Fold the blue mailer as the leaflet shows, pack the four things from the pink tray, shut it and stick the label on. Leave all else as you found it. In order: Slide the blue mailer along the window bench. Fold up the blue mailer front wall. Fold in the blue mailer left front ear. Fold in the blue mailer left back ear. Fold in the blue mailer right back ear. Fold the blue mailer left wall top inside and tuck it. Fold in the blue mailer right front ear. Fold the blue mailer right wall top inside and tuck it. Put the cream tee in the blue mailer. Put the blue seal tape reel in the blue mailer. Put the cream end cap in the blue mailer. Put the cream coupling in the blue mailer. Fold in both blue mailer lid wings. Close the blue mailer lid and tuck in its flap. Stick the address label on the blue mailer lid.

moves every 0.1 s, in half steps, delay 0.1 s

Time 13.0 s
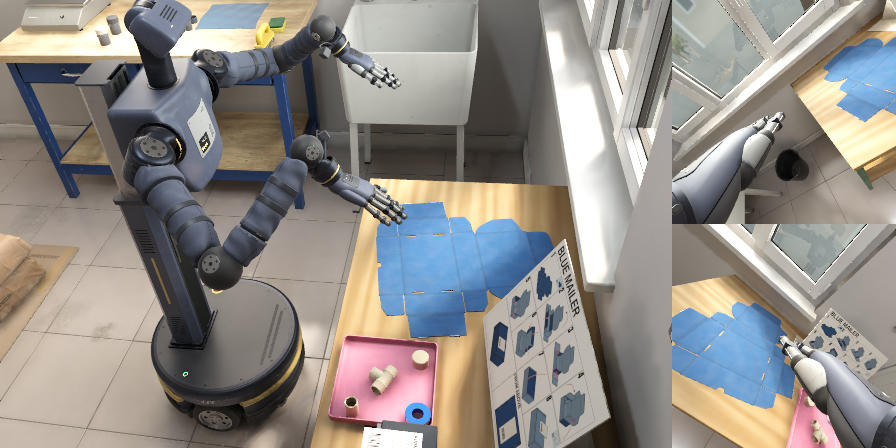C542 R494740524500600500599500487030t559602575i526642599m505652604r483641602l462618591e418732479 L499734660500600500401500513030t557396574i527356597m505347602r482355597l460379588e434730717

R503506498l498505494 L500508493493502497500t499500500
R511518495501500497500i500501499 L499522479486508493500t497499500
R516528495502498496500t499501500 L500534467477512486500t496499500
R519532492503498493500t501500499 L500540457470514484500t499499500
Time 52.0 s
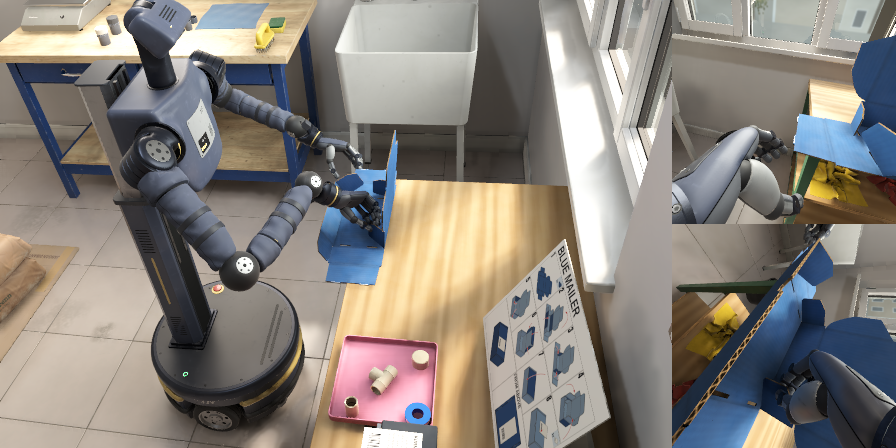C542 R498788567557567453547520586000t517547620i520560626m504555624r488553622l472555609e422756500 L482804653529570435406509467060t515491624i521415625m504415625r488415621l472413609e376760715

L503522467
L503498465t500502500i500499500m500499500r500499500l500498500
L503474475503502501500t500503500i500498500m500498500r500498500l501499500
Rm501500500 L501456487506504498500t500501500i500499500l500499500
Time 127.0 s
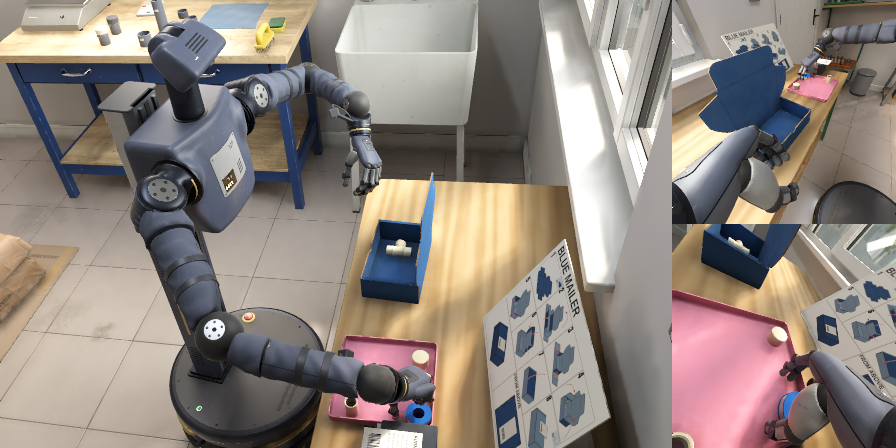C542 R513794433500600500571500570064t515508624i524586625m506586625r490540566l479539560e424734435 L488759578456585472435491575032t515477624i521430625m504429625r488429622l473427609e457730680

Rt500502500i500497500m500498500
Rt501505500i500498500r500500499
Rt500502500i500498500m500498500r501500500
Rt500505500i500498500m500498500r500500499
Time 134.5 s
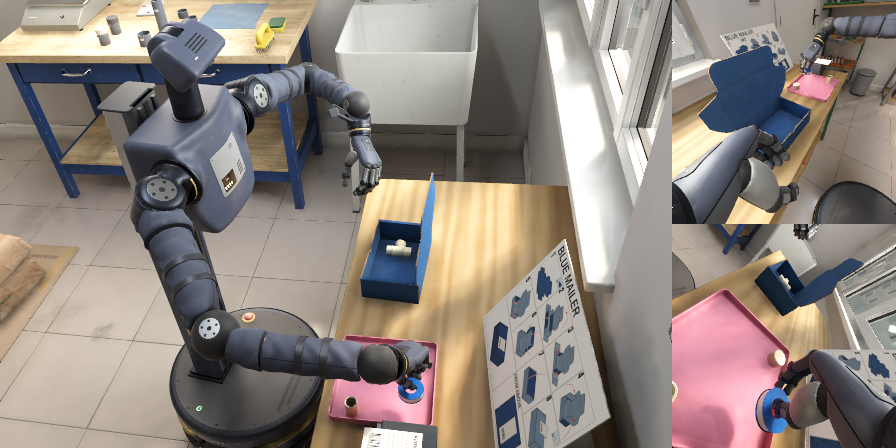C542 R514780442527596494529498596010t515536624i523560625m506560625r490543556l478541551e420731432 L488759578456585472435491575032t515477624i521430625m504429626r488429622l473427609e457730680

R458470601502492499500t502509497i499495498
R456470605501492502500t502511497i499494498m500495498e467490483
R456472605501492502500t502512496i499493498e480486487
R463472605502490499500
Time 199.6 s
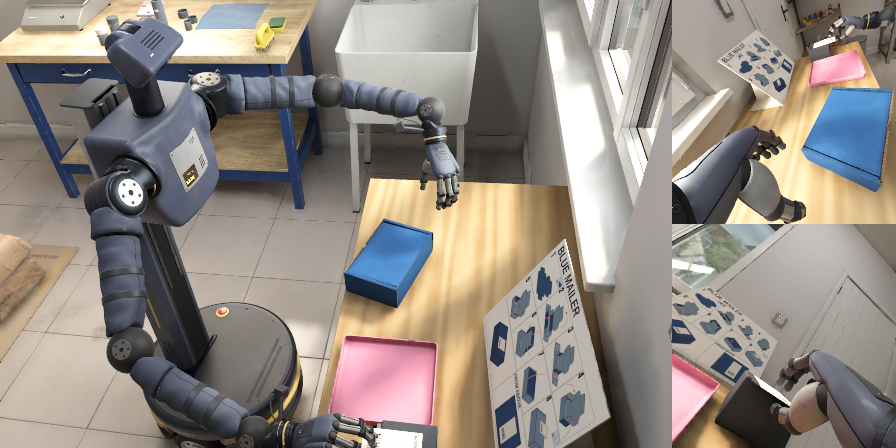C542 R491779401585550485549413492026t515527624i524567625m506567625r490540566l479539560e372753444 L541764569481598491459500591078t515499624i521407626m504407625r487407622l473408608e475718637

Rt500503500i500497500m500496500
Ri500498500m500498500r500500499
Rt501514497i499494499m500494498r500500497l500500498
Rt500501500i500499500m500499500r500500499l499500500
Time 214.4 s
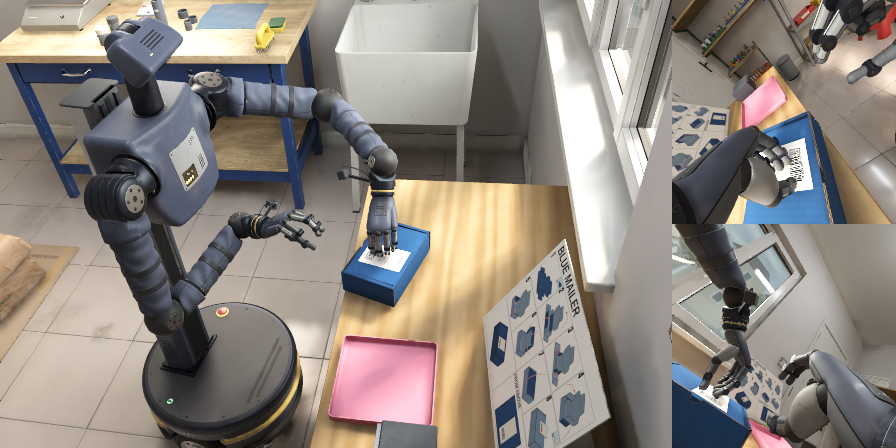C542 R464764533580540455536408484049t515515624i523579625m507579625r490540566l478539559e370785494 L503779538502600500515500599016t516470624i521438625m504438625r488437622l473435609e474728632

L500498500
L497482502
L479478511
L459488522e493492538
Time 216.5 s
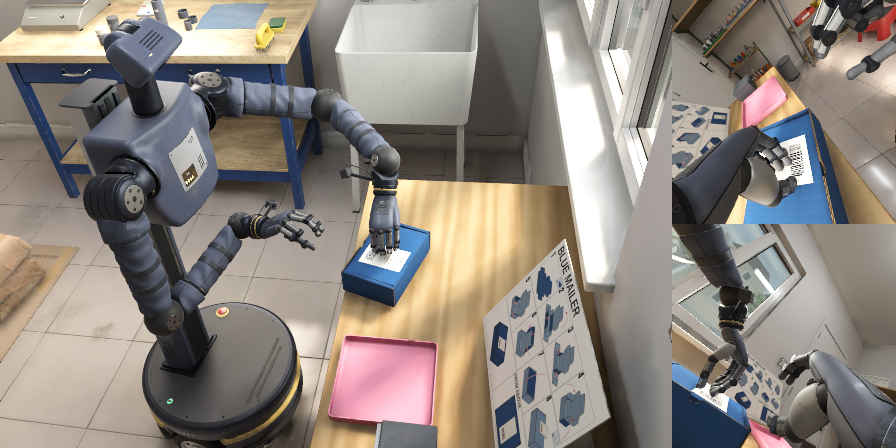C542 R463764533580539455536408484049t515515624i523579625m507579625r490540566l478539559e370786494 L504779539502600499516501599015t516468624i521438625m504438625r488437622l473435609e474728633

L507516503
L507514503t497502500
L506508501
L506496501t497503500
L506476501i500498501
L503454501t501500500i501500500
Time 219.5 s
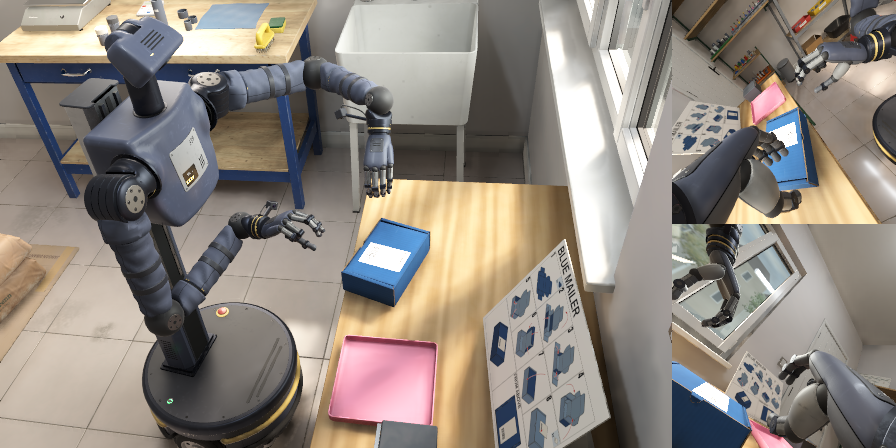C542 R464764533580540455536408484049t515515624i523579625m507579625r490540566l478539559e370785494 L503755572502600500515500599050t515486625i521421625m504421625r488421622l473419609e465716661

hold
hold
hold
hold
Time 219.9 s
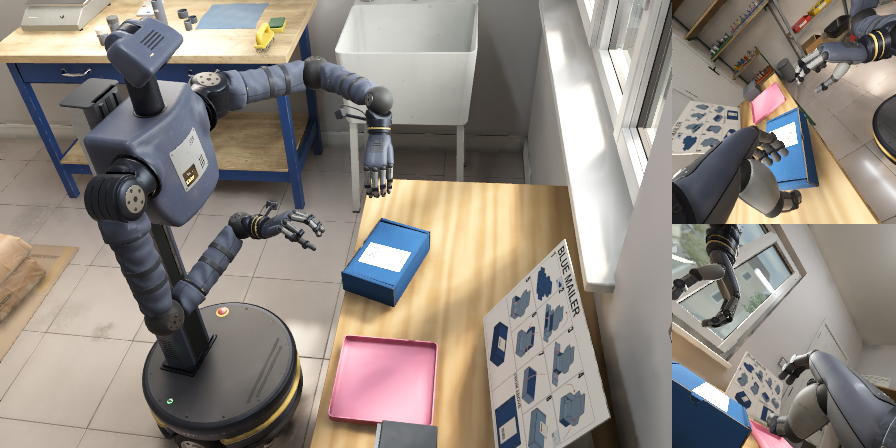C542 R464764533580540455536408484049t515515624i523579625m507579625r490540566l478539559e370785494 L503755572502600500515500599050t515486625i521421625m504421625r488421622l473419609e465716661

done
